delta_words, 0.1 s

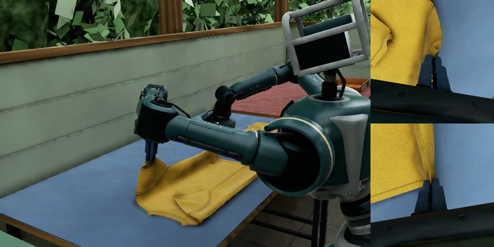R 103 514 1492, -18 98 11, -81 -21 54, 3. L -119 453 1217, -12 99 9, -83 -15 54, 4. Base. Camera 1354, -1 27 96, 100 2 0

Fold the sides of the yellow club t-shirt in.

R right 9 up 2 near 5 tipaway 2 tipleft 3 close 2 L right 24 up 5 near 15 tipaway 1 tipleft 1 close 3
